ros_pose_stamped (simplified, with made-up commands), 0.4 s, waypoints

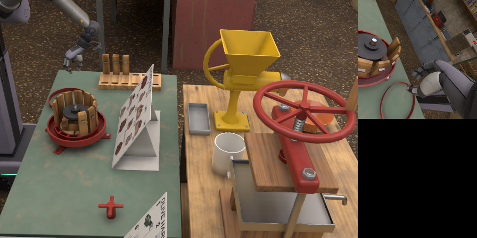R 406 -375 243, 1 0 -100, -92 -40 -1, 23, tips 12 22 105, 20 57 106, 6 57 105, -8 34 55. Base. Camera 756 -2002 1225, 6 79 -60, 100 -3 6
pose: {position: {x: 0.4061, y: -0.3752, z: 0.2434}, orientation: {x: -0.837, y: 0.547, z: -0.002, w: 0.002}}
gripper: {position: 0.0228}
thumb: {thumb_x: 0.0122, thumb_y: 0.0215, thumb_z: 0.1047}
index: {index_x: 0.0205, index_y: 0.0567, index_z: 0.1056}
middle: {middle_x: 0.0055, middle_y: 0.0571, middle_z: 0.1054}
ring: {ring_x: -0.0083, ring_y: 0.0340, ring_z: 0.0551}
base: {forward: 0.0000, left: 0.0000, turn_left: 0.000}

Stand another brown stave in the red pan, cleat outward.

pose: {position: {x: 0.4522, y: -0.2498, z: 0.2278}, orientation: {x: -0.987, y: 0.159, z: -0.001, w: 0.001}}
gripper: {position: 0.0235}
thumb: {thumb_x: 0.0123, thumb_y: 0.0213, thumb_z: 0.1047}
index: {index_x: 0.0195, index_y: 0.0577, index_z: 0.1056}
middle: {middle_x: 0.0058, middle_y: 0.0573, middle_z: 0.1054}
base: {forward: 0.0000, left: 0.0001, turn_left: 0.000}
